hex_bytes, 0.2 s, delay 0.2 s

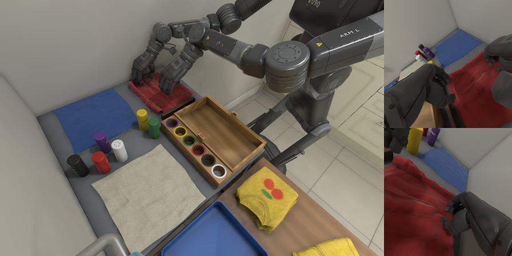R -162 595 733, -1 100 -1, -76 -1 -65, 17, tips 17 36 121, 21 65 123, 4 71 123, -13 71 122, -28 73 109. L -45 514 613, -7 99 10, 80 0 60, 32, tips 15 -24 124, 21 -71 125, 4 -70 126, -13 -71 122, -27 -73 109. Base. Camera 608, 6 78 62, 100 -8 0

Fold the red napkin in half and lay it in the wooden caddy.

80080080080080080086D7FA7B180980682B8057FF80C80280080C8007FB80E800800800800800800800AAD800800800800800800800800800800800800800800800800800800
